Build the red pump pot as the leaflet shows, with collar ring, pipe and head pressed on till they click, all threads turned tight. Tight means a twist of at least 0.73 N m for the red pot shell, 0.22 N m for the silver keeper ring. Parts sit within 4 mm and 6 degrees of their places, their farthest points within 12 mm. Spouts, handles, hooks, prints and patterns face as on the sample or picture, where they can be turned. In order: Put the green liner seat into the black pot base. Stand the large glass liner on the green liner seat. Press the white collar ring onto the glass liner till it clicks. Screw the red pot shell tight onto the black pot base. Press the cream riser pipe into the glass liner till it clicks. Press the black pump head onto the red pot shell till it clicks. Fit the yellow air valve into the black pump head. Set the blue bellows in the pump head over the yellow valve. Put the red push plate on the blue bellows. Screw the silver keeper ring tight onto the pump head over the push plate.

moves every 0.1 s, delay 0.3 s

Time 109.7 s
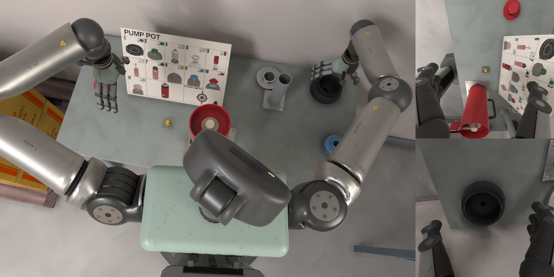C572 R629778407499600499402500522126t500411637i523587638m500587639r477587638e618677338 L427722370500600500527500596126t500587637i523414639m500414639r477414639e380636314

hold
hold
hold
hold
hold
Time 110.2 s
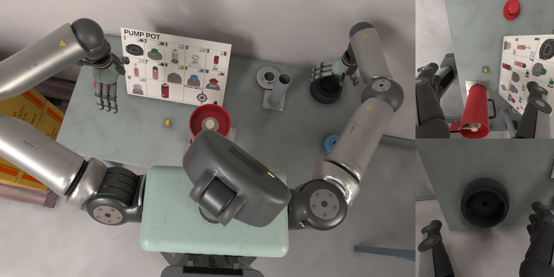C572 R631782408500600500402500522126t500411637i523587638m500587639r477587638e615681340 L427722370500600500527500596126t500587637i523414639m500414639r477414639e380636314

R498499498
hold
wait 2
R500502498
R500506497501500501500
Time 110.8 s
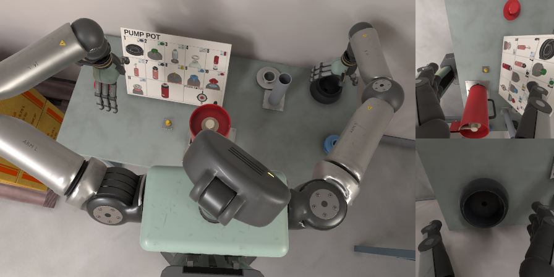C572 R630782408500600500402500522126t500411637i523587638m500587639r477587638e616681339 L427722370500600500527500596126t500587637i523414639m500414639r477414639e380636314

R500513497
R500519497501500502500
R499524498
R500527499
R500524499
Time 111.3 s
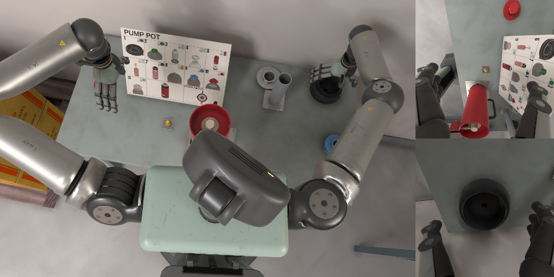C572 R630785407499600500402499522126t500411637i523587638m500587639r477587638e616683339 L427722370500600500527500596126t500587637i523414639m500414639r477414639e380636314

R499518499
R499512498
R499508498
hold
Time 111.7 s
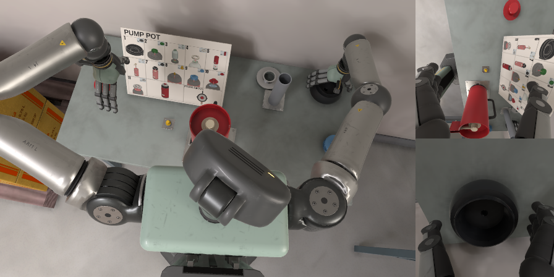C572 R630796407497600501402497522126t500411637i523587638m500587639r477587638e613691341 L427722370500600500527500596126t500587637i523414639m500414639r477414639e380636314

R500500499
hold
hold
Rt500502501m500498501
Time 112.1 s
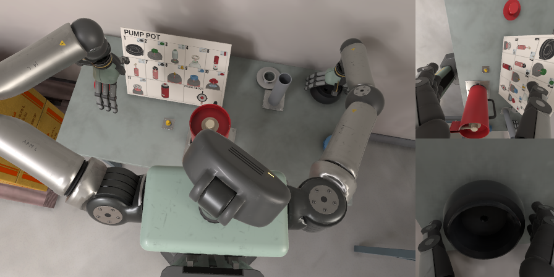C572 R630800407497600501402497522126t500411637i523587638m500587639r477587638e611694341 L427722370500600500527500596126t500587637i523414639m500414639r477414639e380636314

Rt500506504i500497503m500495504r500497503
Rt500509506i500493505m500492506r500493505
Rt500511507i500490507m500489507r500490507
Rt500512505i500488506m500488505r500488506
Rt500512503i500488504m500488502r500488504
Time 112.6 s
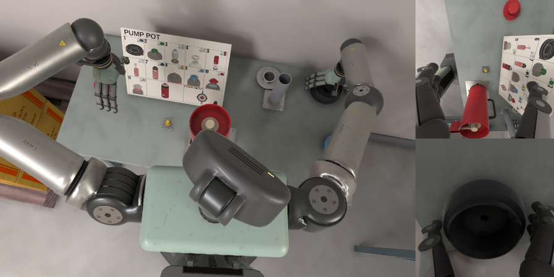C572 R630800407497600501402497522126t500413638i523586639m500585640r477587639e610695342 L427722370500600500527500596126t500587637i523414639m500414639r477414639e380636314

Rt500498499i500488502m500498501r500488502
Rt500493497i500498501m500503499r500493501
Rt500508504i500495503m500490504r500495503
R499498498t500527509i500489504m500480506r500491504
